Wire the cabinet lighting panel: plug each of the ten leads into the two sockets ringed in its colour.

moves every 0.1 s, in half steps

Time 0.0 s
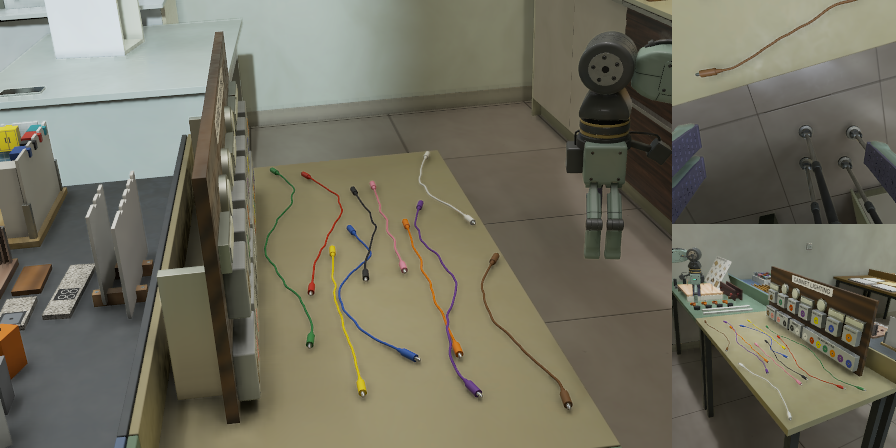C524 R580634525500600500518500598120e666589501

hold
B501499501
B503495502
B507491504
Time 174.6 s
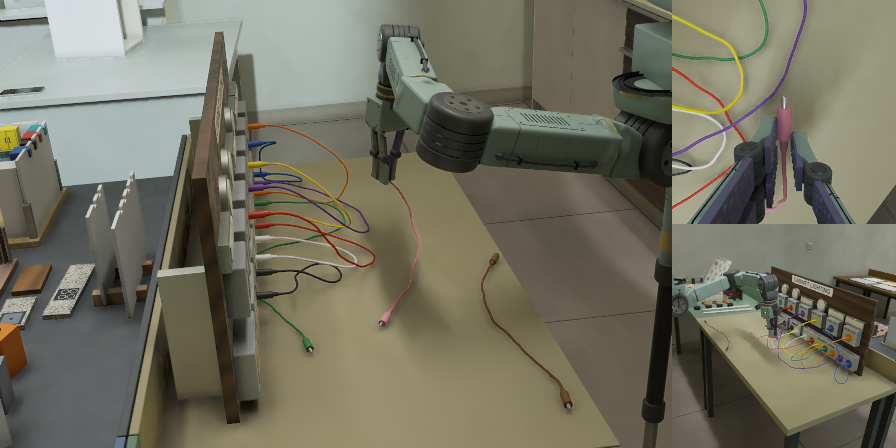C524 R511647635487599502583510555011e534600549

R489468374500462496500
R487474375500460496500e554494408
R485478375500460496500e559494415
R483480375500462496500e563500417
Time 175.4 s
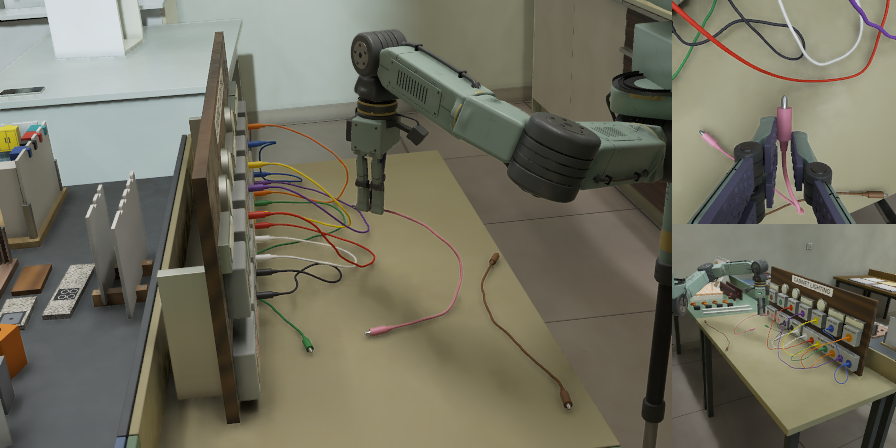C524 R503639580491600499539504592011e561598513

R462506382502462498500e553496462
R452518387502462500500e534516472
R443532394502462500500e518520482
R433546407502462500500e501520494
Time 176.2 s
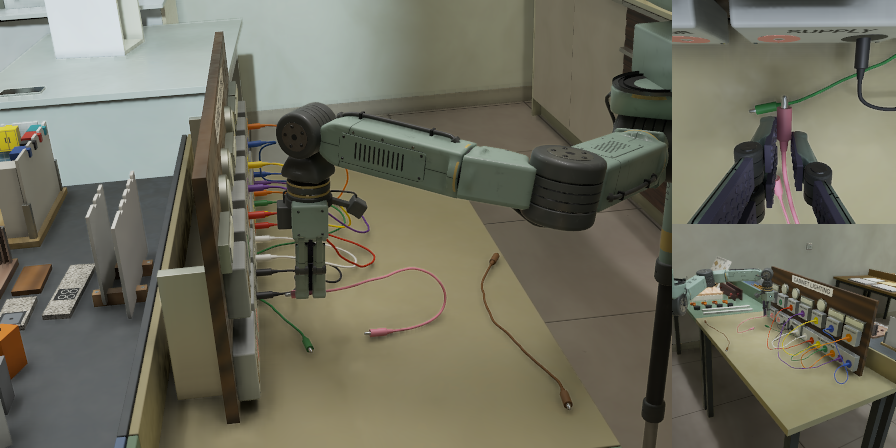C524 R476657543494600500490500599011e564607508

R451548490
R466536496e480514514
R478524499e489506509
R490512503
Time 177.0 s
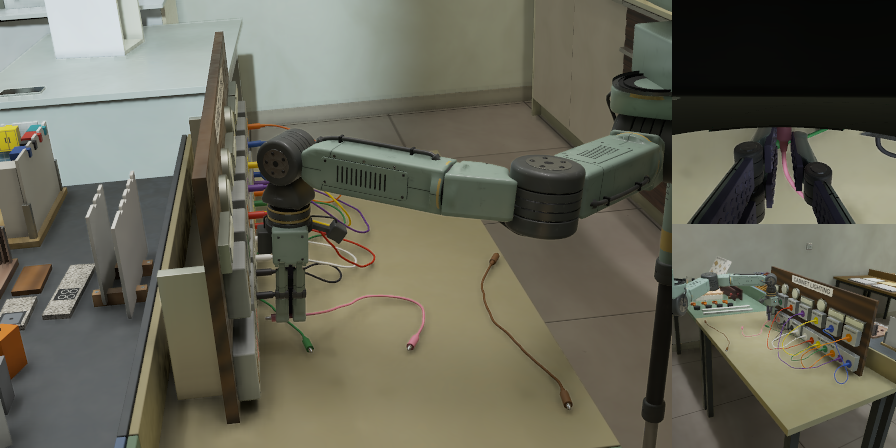C524 R469665542493600499489500599011e558611511

hold
hold
hold
hold
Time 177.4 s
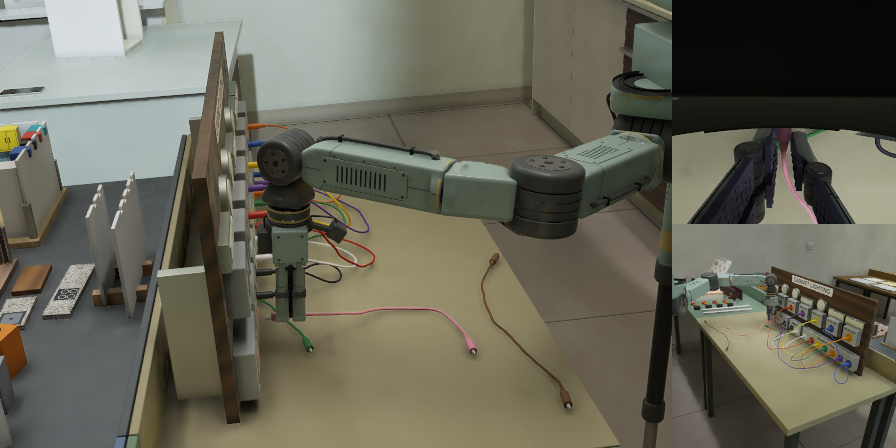C524 R469665542493600499489500599011e558611512

hold
hold
hold
hold
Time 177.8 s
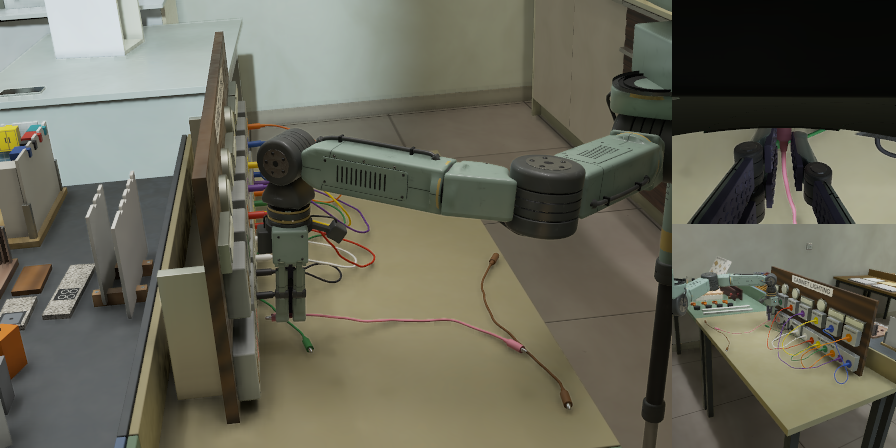C524 R469665542493600499489500599011e558611512

hold
R492500499500498500500
R486500498
R488502499500498500500
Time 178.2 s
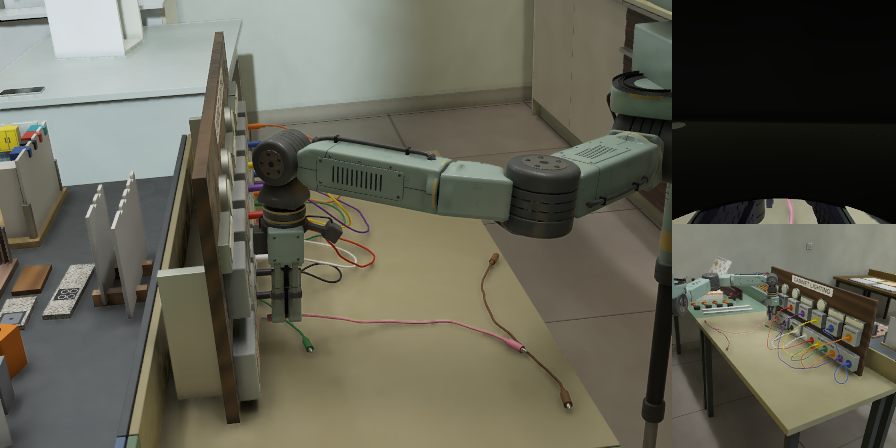C524 R468665542493600499488500599011e557611513

R490502499
R492500499500500504500
R494500499499500506500
R492500499499500506500
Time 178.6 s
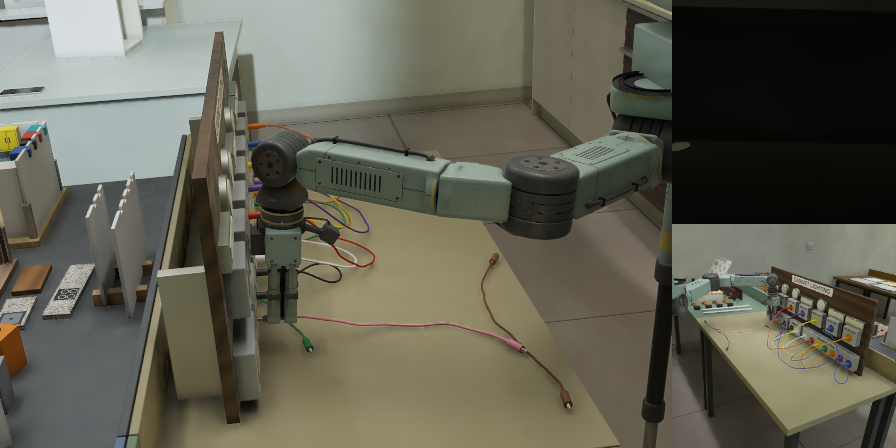C524 R466665542490600499488500599011e557612513

R488500499499500506500
R486498498499500508500
R486496498499500510500
R484496498499500510500
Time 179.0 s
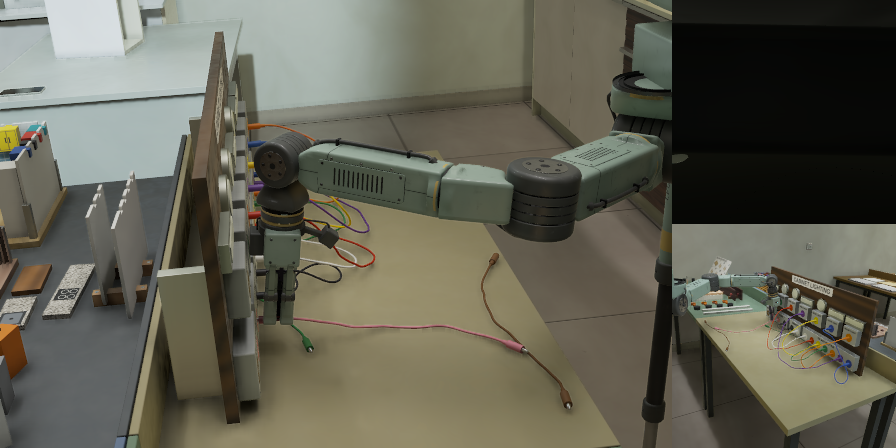C524 R464665542486599498488500599011e557613512

R484494498499500508500
R486494498499498506500
hold
hold
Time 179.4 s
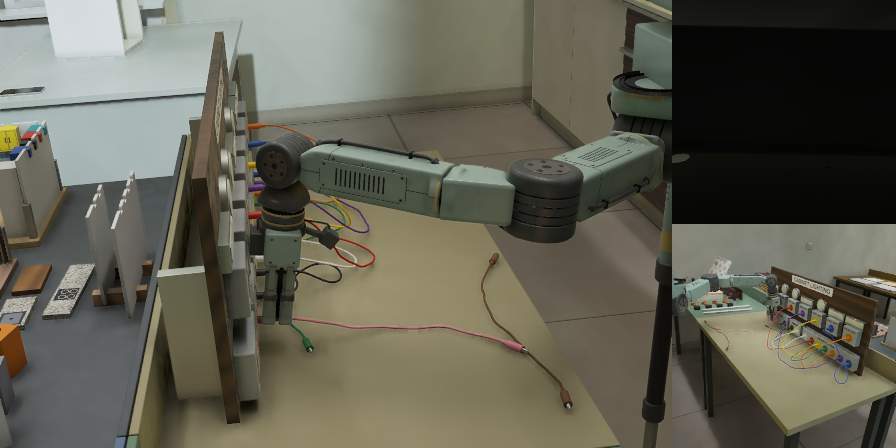C524 R464665542485599498488500599011e558613512

R486494498499500506500
hold
R484496498
hold
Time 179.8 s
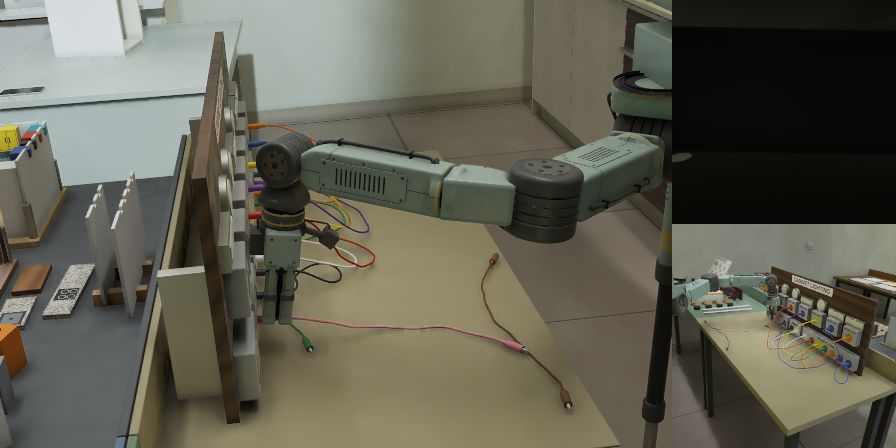C524 R464665542485599498488500599011e558613512

R484496498
hold
R486496498
R490498499500500504500
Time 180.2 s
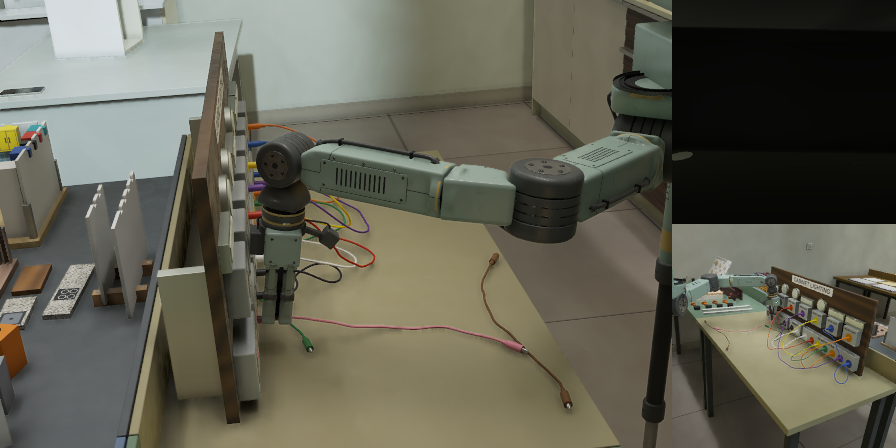C524 R464665542485599498488500599011e558613512

R494498499500500502500
R498498500500498500500
R500500500500498500500
hold
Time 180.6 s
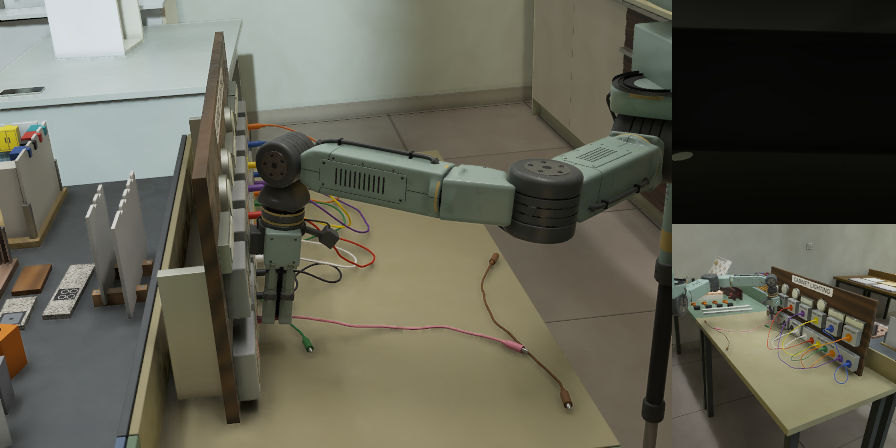C524 R464665542485599498487500599011e558613512

R502500500
hold
hold
R502500500500500500511
hold
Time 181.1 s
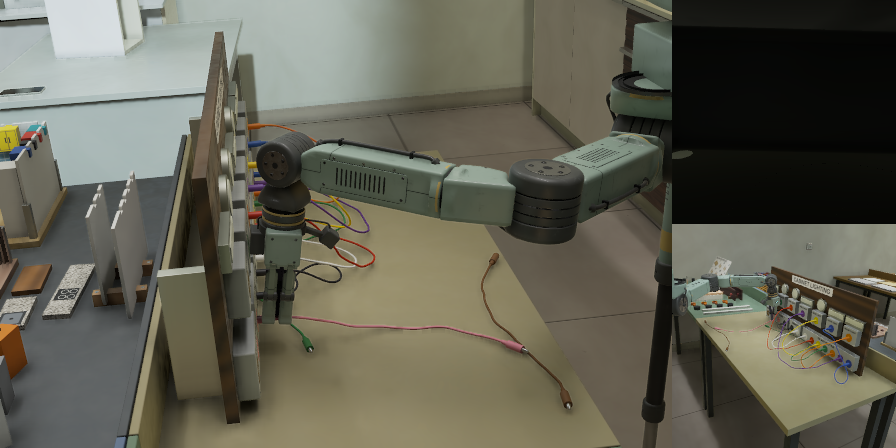C524 R464665542485599498487500599012e558613512

hold
hold
hold
hold
R502490500
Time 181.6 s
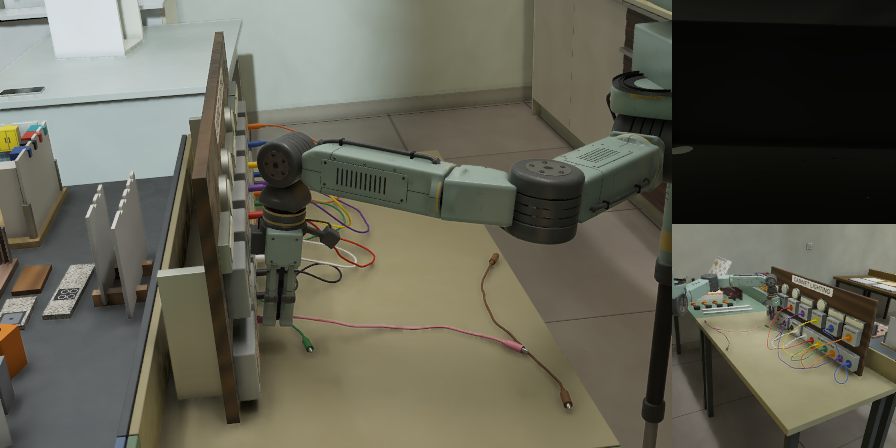C524 R464665542485599498487500599022e558613511

R504476499e502482500
R506466499500490498500e506476501
R508464501502474498500e504474502
R508470501506456499500
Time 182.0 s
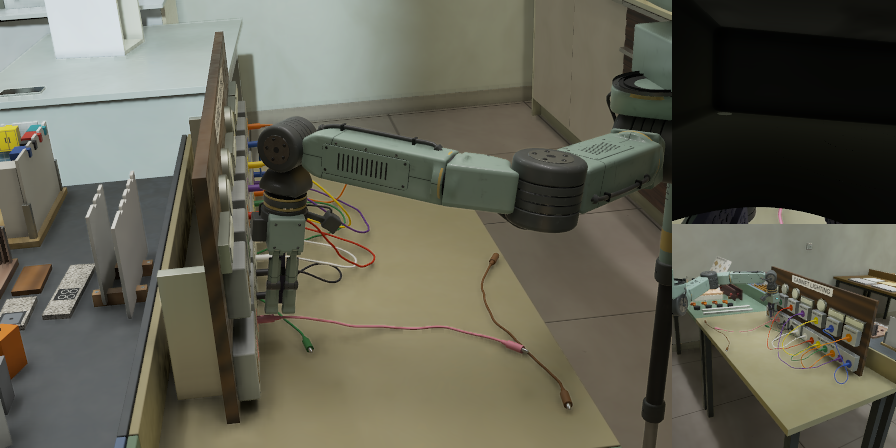C524 R466659542485599498478499598022e559608512

R511474495506444497500
R515480492506438497500
R519486490508434499500e515486492
R524492487508434501500
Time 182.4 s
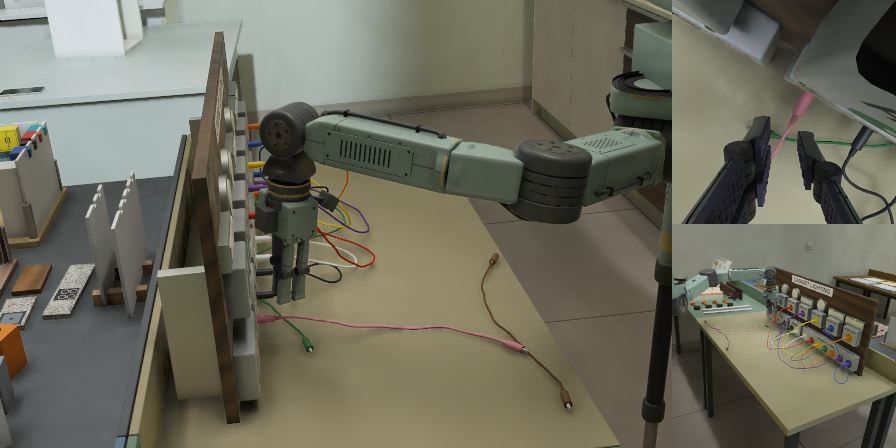C524 R469654540488599497437495577022e561605511

R526496487508436501500
R526500487508436503500
R524504487506434503500e526494483
R524506487506434503500e526490485
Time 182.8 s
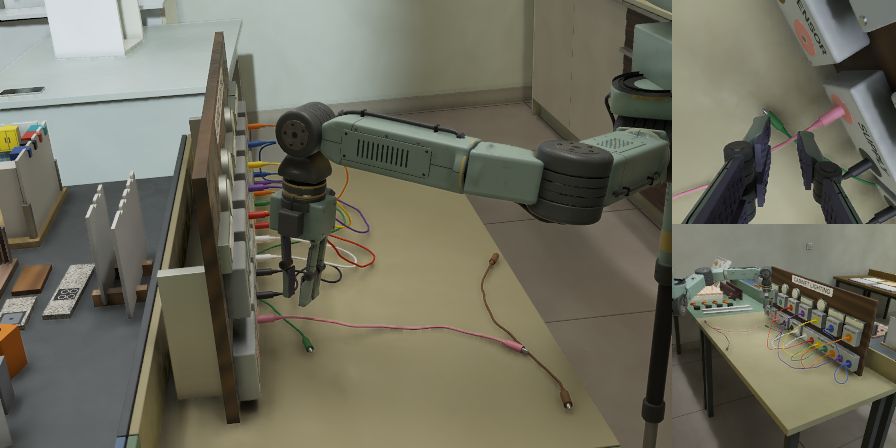C524 R475654537487599496408490537022e566605507

R524510487506436503500e526494485
R517516490505438505500
R511518493505444505500
R507522495503454504500
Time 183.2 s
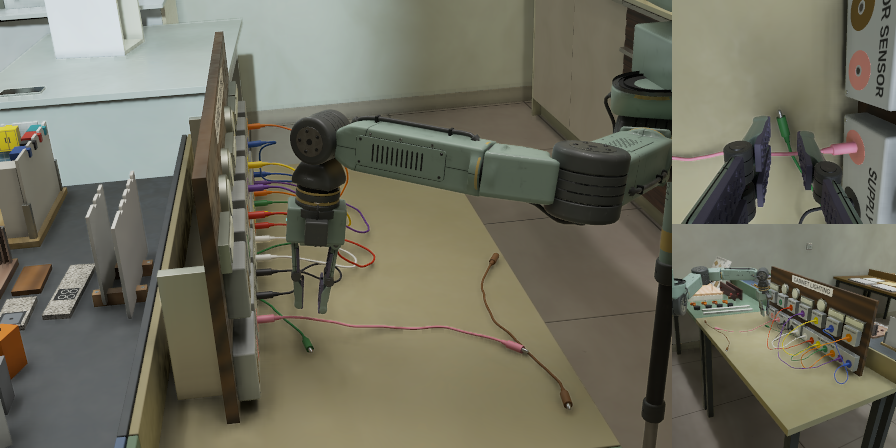C524 R479657535486599494401486491022e570605505

R502526496501464504500
R498528498502474502500e498506500
R496526500e496504501
R498520500
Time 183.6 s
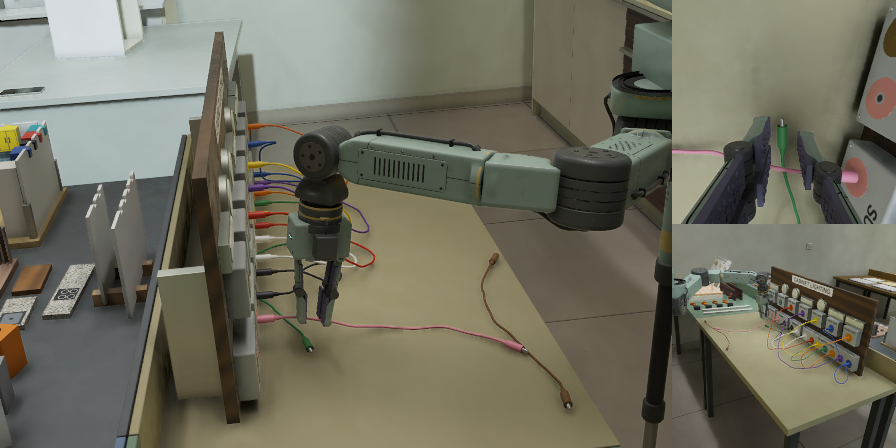C524 R479663535486599492405484472022e570606504

hold
hold
hold
R498512500500500500495
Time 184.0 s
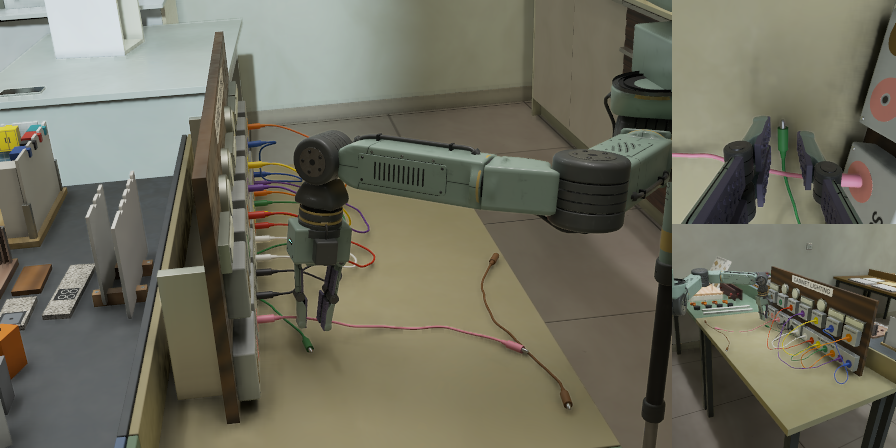C524 R479664535486599492405484472022e570607504

R498526500500500502500
R496534500500498502500
R496536498500498502500
R496532498
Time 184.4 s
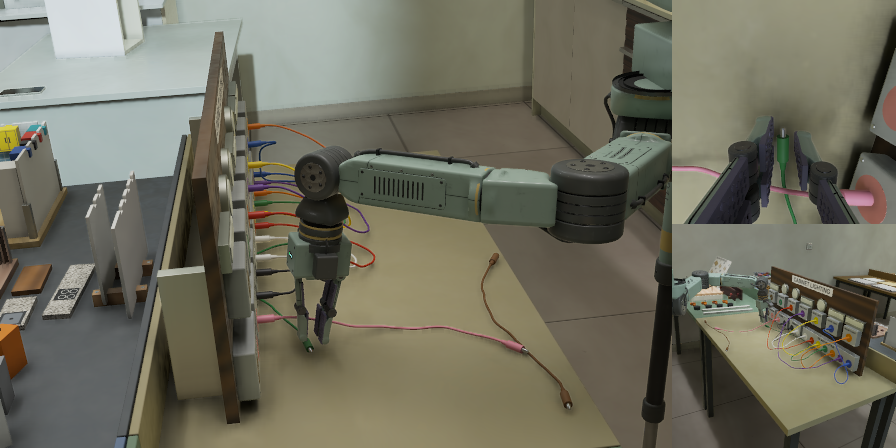C524 R478670534485599492406483471017e570611503

R496528500
R496520500
R498514502
R497508512e496496503
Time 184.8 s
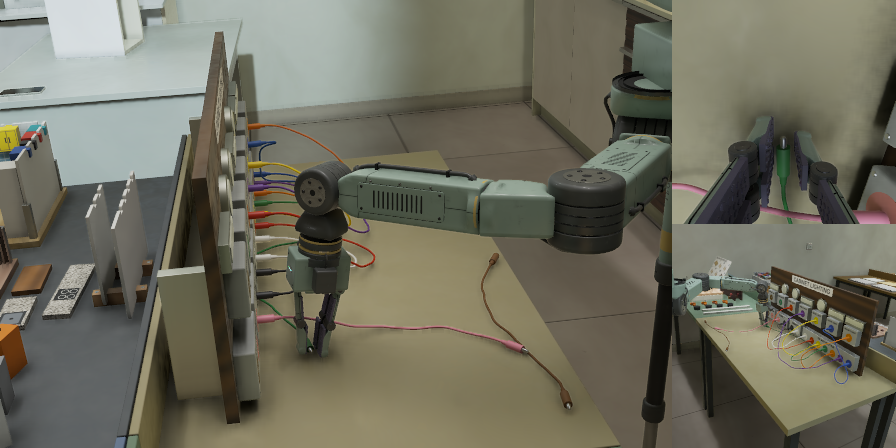C524 R477675534485598492406483471017e570614503

R493502525
R490500531
R490500529
R493502521
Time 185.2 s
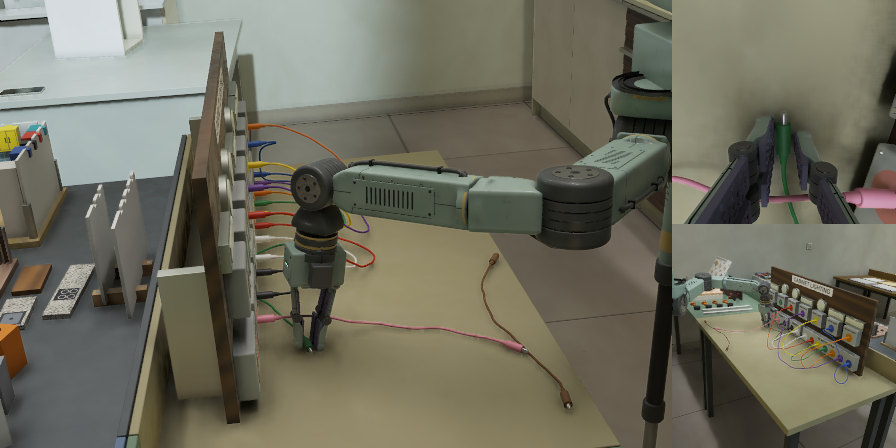C524 R475676540485598492406483471017e566613506

R496504514
R497504508
hold
hold
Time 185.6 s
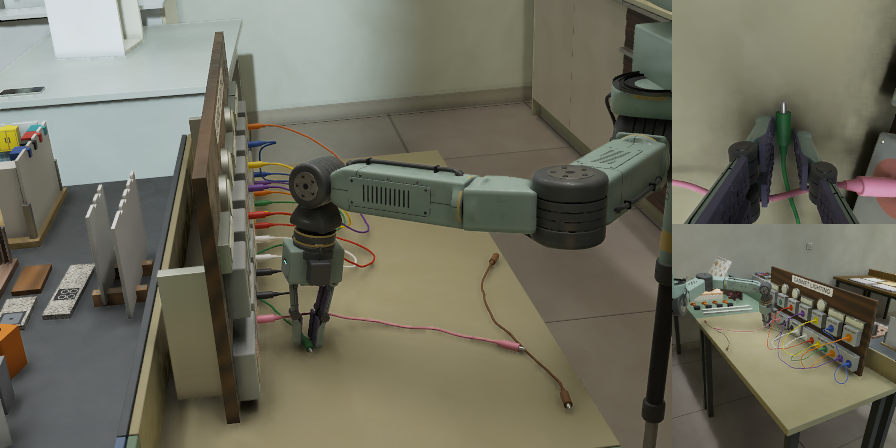C524 R475676542485598492406483471017e565613506

hold
R500504502500500502483
hold
hold
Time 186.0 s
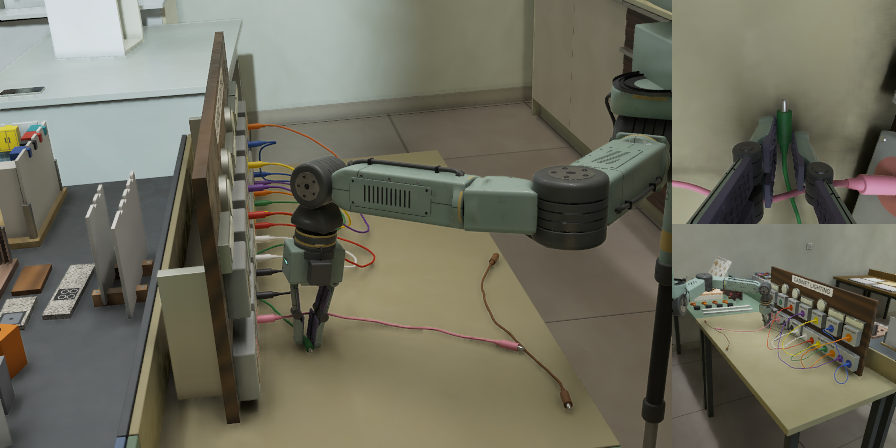C524 R475676542484598492406482472012e565613506

hold
hold
hold
hold
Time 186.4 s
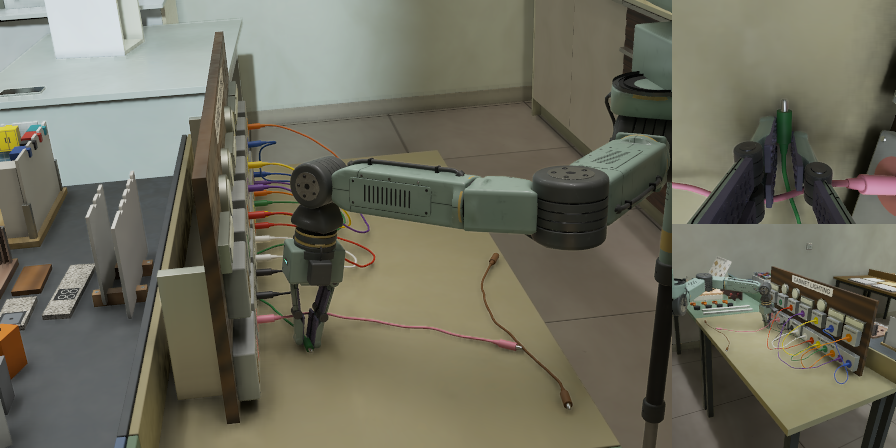C524 R475676542484598492406482472011e565613506

hold
hold
hold
R505492489
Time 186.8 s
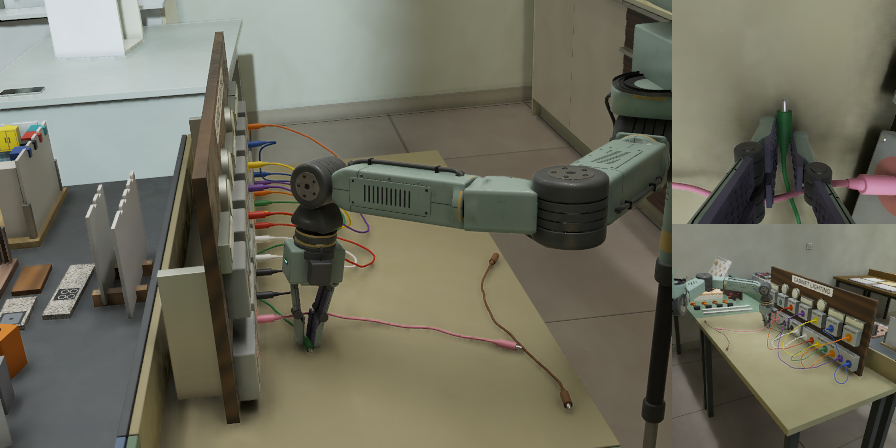C524 R475676542484598492406482472011e565613506

R515476478500502498500
R520454472500514498500e526474487
R517438474500530498500
R512430481501548494500
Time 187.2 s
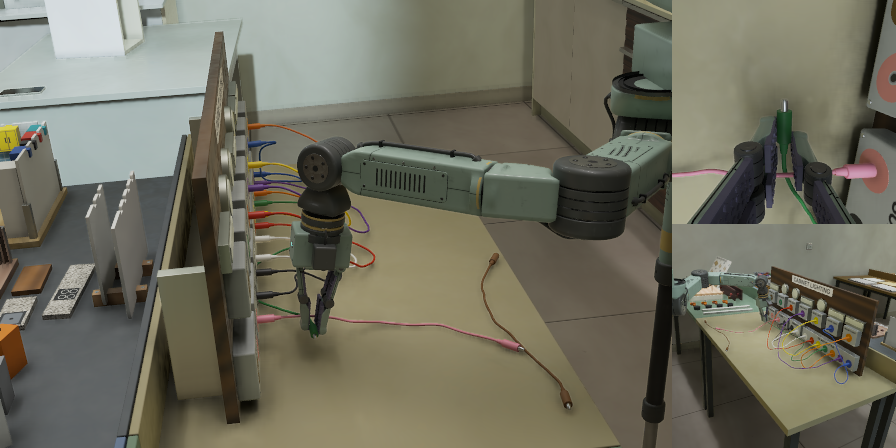C524 R479665536484599495402484487011e571609503

R510432487501560492500
R507430493499566492500e501476504
R504428497499568494500e493472509
R502430500499568494500e488472513
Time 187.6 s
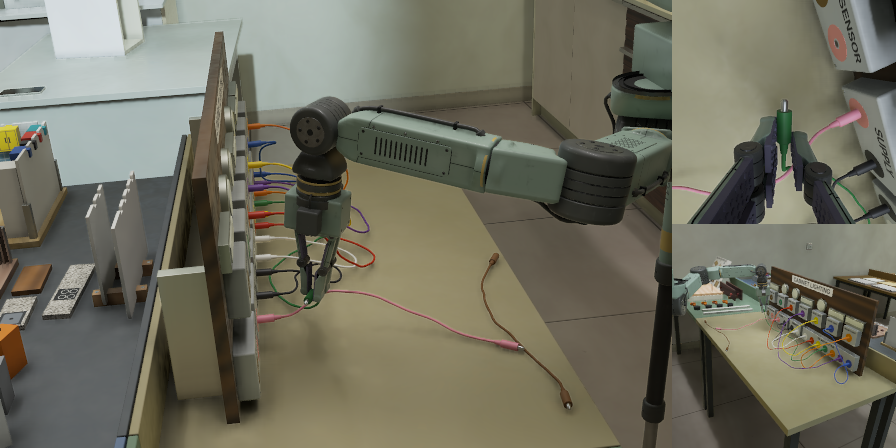C524 R480649535489599502408489537011e571604504

R500432502497568494500e480476518
R497432506495566493500e479474522
R495432507495566495500e475470525
R495438509495562495500e477472525
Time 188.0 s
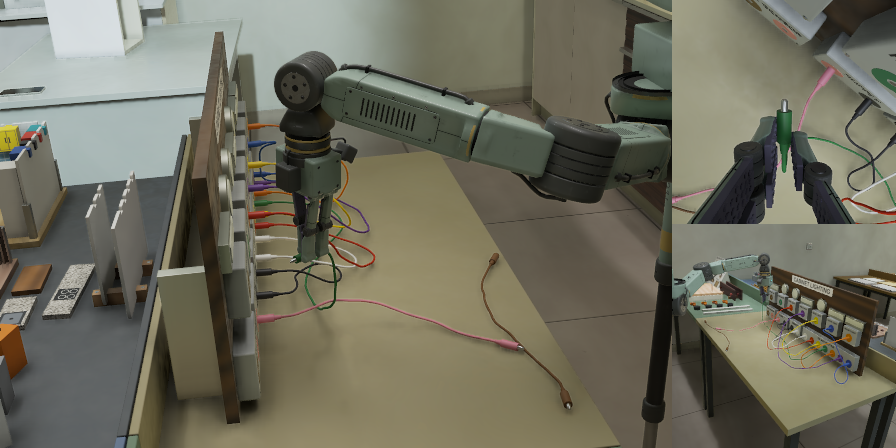C524 R479634536494600503436494577011e567598509

R493448511495556495500e479476526
R490462517496548498500
R487482523496540500500
R485508526496540500500
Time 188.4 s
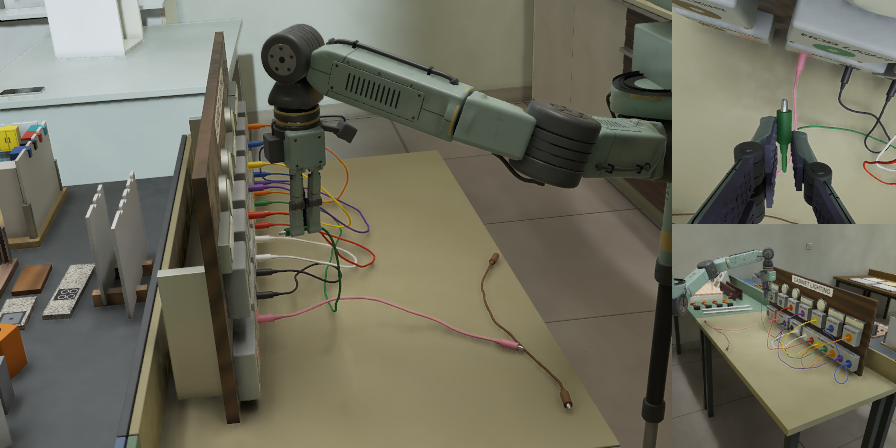C524 R477627540497600501468498595011e562594514

R481526526496538498500
R473532523496530500500
R468528518498522500500
R471520508
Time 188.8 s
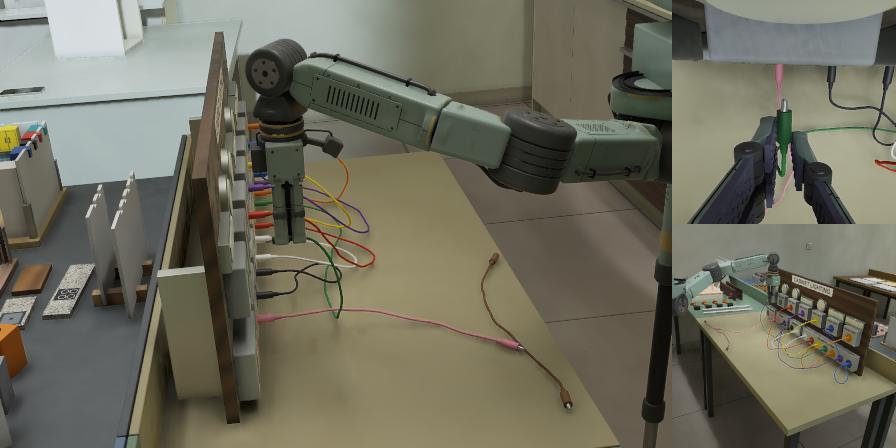C524 R471634545498600500488500599011e555598518

R475514503e486500514
R486506500500500502500
R494500499
hold
hold
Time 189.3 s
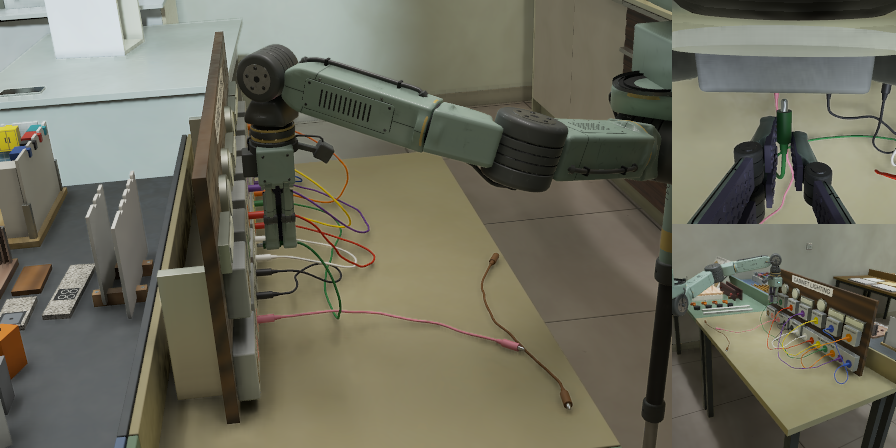C524 R468635545497600500488500599011e553598520

hold
hold
R496502498
R490502497
R488500499
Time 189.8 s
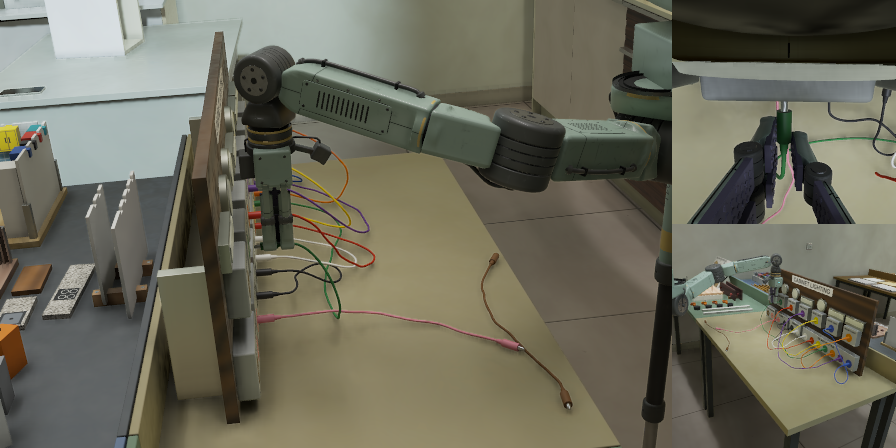C524 R467635544498600500488500599011e552598521

R490500501
R492500499
R492500499
R492500499
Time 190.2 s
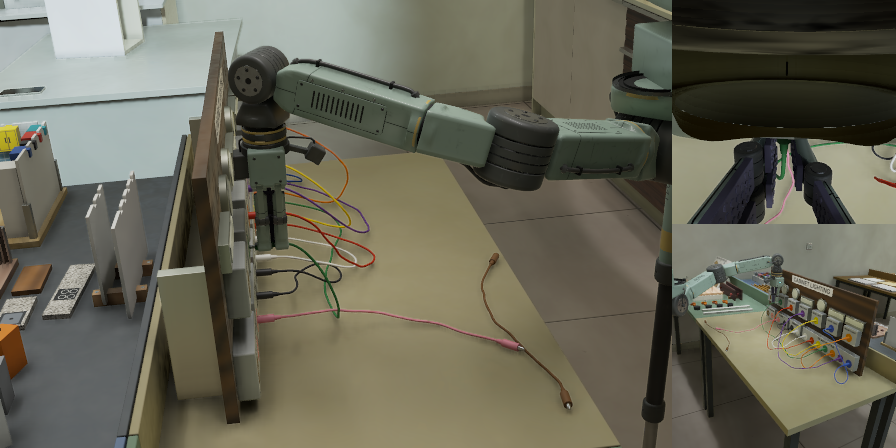C524 R465635544498600500488500599011e551598522

R490500499
R488500499500500502500
R488500499
R486500498
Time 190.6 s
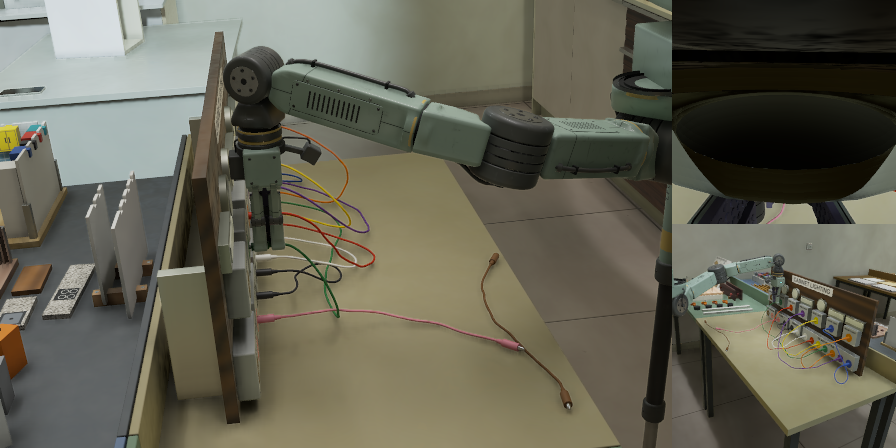C524 R464635544498600500488500599011e549598524

R486500498
R488500499
hold
R492500499500500504500
hold
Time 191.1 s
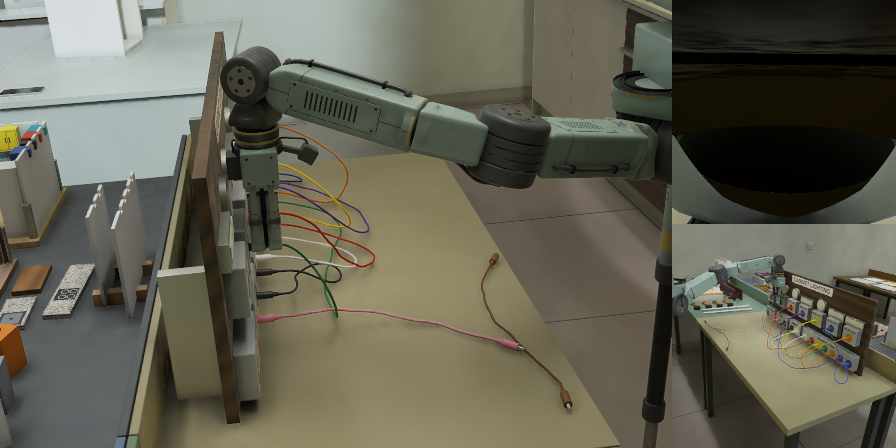C524 R463635544498600500489500599011e549598525

hold
R494500499500500502500
R498500500
R500500500
R502500500500500500500
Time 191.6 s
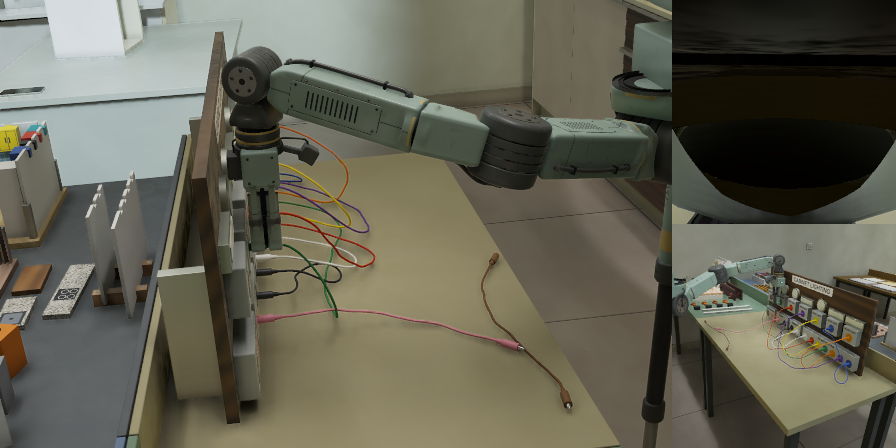C524 R463635544497600500489500599011e549598524

hold
hold
R502500500500500500511
hold
hold
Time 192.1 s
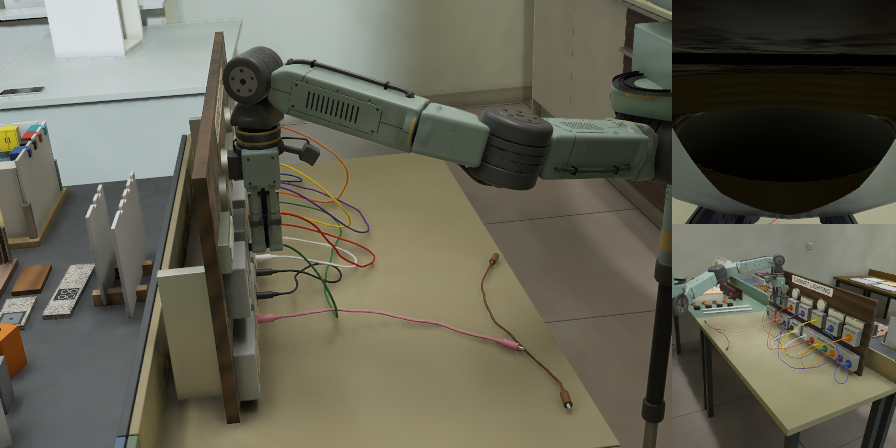C524 R463635544497600500489500599018e549598524

hold
R502490500
R504474500
R516460500500494500500
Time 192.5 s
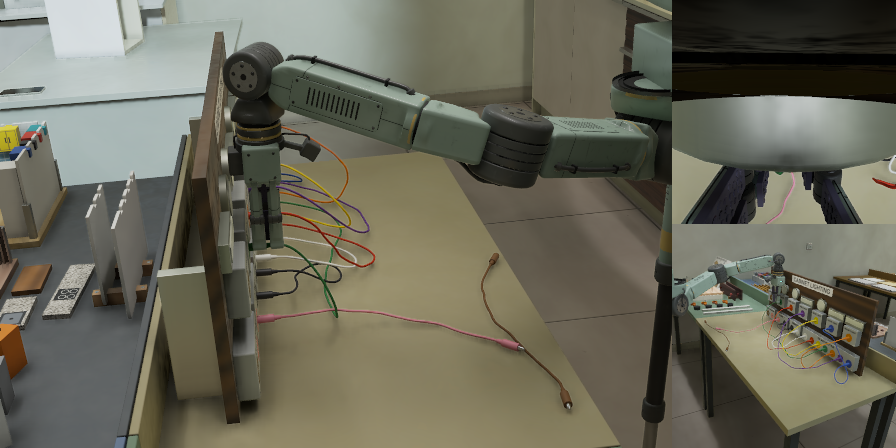C524 R464633544497600500489500599022e549597524

R532450498498486500500e521468491
R549458494498472500500e535468476
R563478492498456500500e549480460
R574498489496444500500e556490453
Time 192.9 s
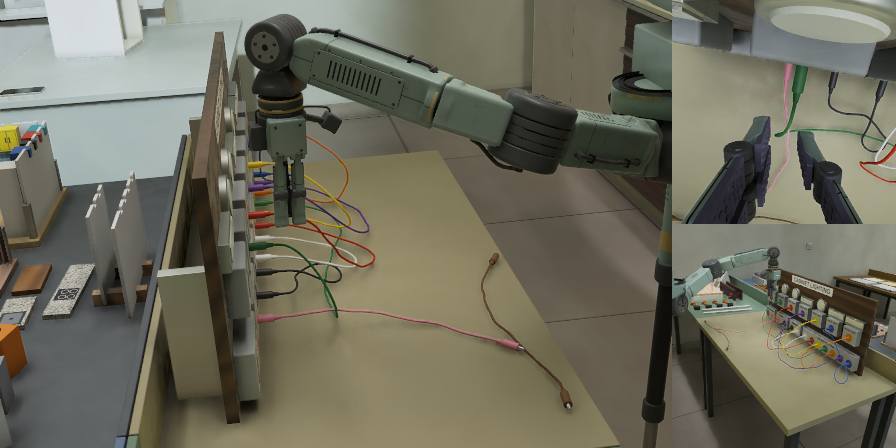C524 R474624543497600497468502595022e557592519

R580512488496436498500e562494451
R584520488496432498500e564494454
R582526486496432498500e561496459
R580530486499432496500e561496465
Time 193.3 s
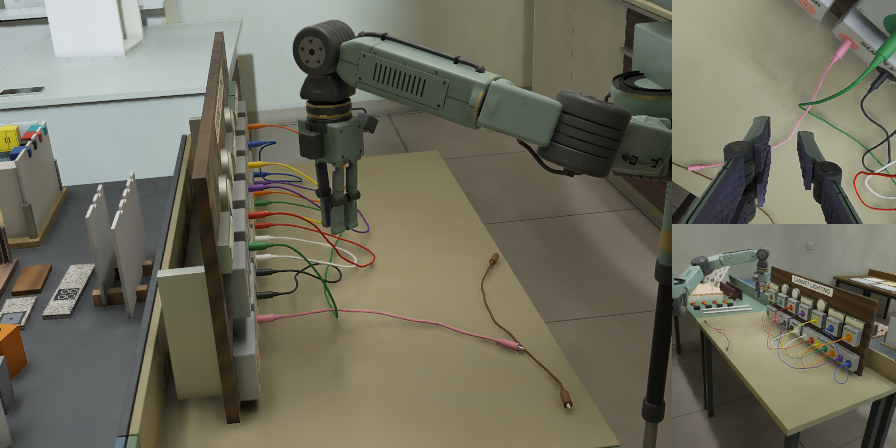C524 R492628541500600493427505568022e571590509

R578532486499432496500
R580532486499432496500
R580534486499432494500
R576534487499434494500e561492479
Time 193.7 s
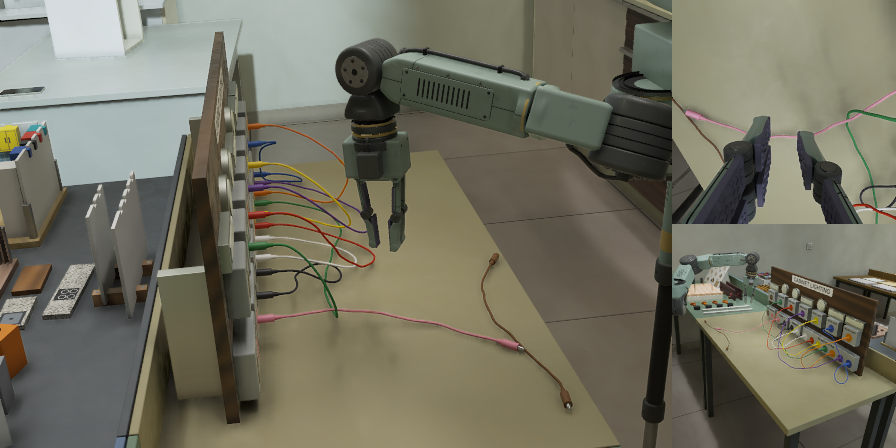C524 R509635538506600493403507524022e585590502

R578538486499432494500e567490482
R578538486499432494500e569494482
R574538487501432494500e568498484
R574542487501432494500e572498487
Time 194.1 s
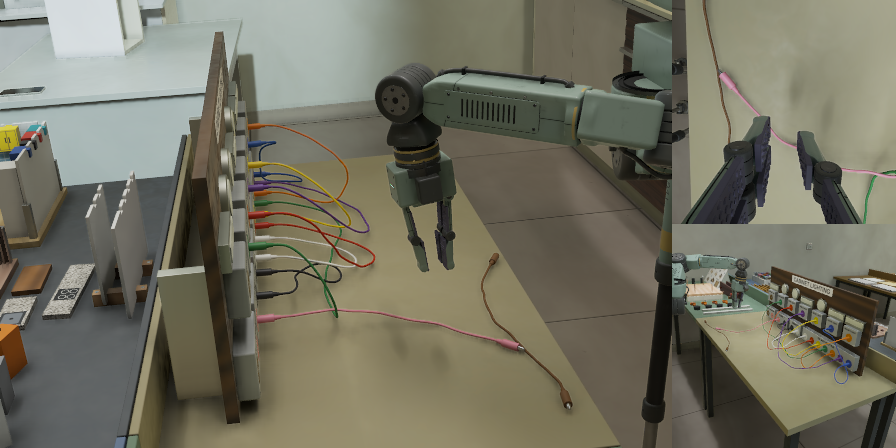C524 R524642535512599496403511479022e600588498

R572542487501434494500e572500491
R568546488501438494500e569504492
R560548489502444496500e565508494
R549552492502456496513
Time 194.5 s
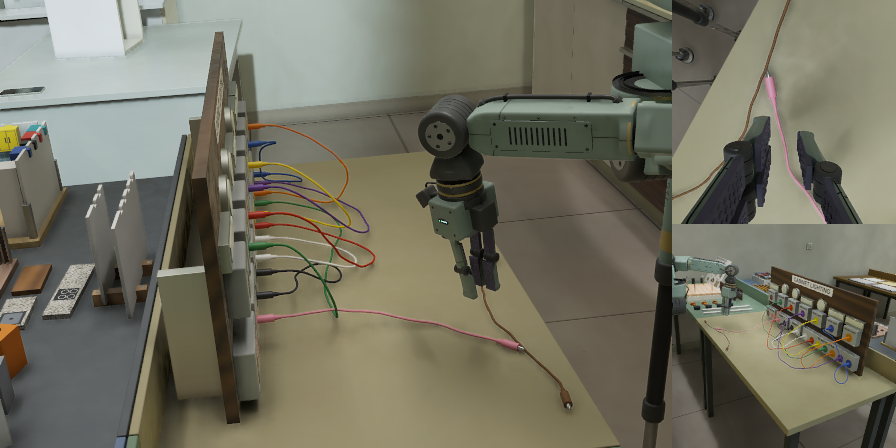C524 R541654532515599504428514432022e616589497

R537554496500472498500
R522550499500486498500
R510536501
R504522500
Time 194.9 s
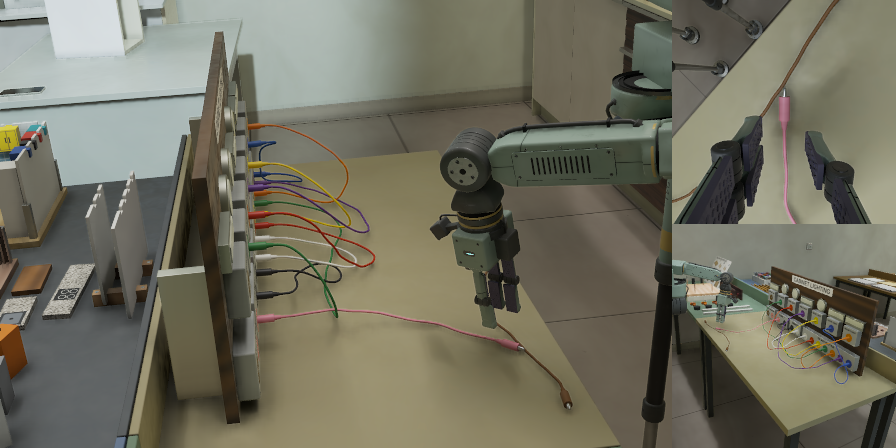C524 R547664532516598507438516423035e621593495

R502510502
hold
hold
hold
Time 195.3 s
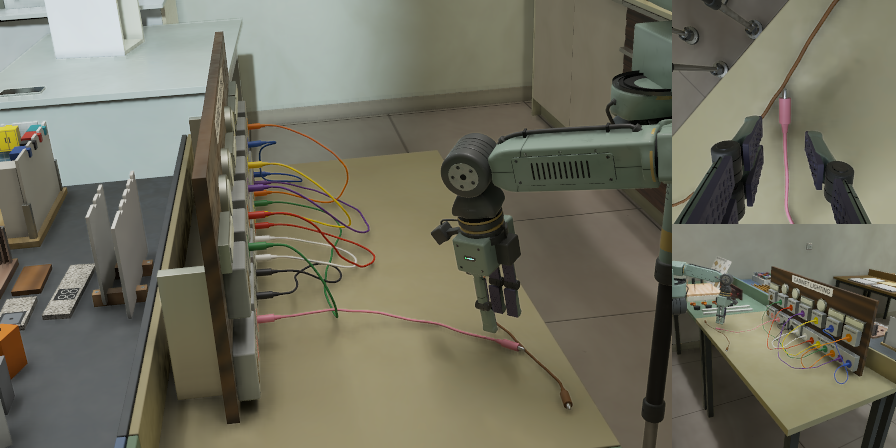C524 R547666532516598507438516423035e621593495

R502516500500500500482
R504532500
R504538502
R504536502
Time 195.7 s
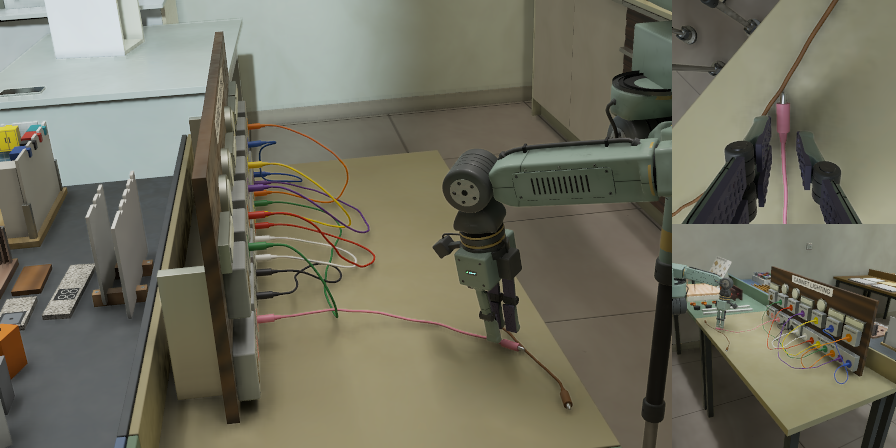C524 R548671532516598507438516423021e620596494

R504528502
R502520502500500502500e500502500
hold
R500502500
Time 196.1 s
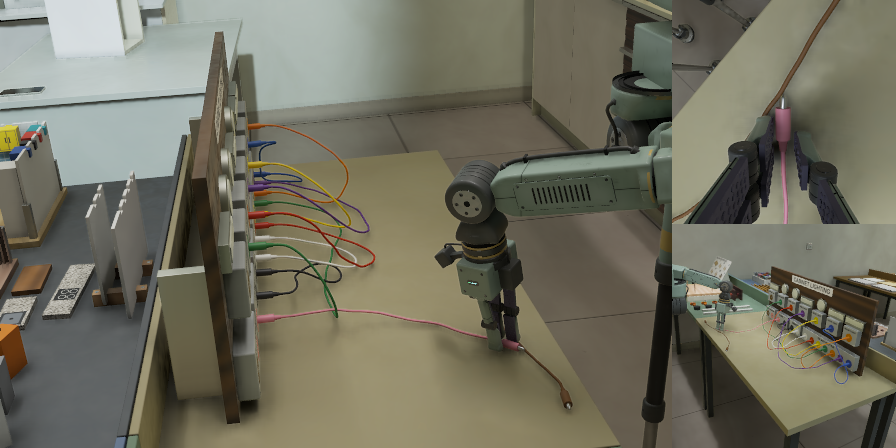C524 R548676533515599507438515423017e620597494

hold
hold
R500502500500500500483
hold
hold
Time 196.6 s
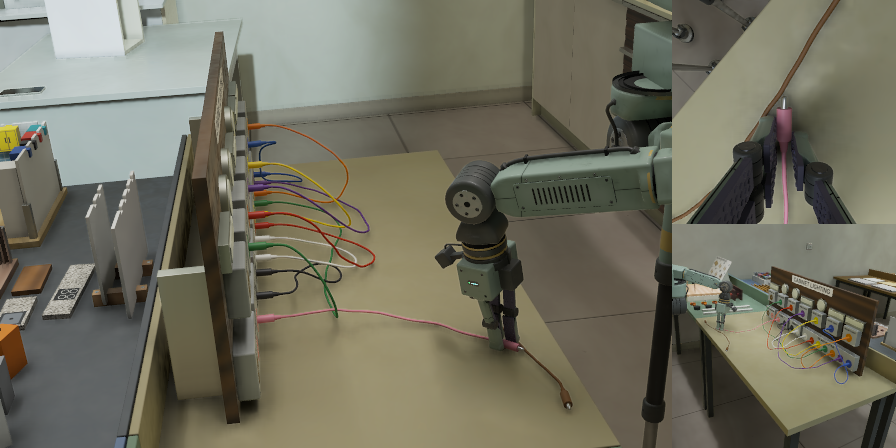C524 R548676533515599507438515423012e620598494

hold
hold
hold
hold
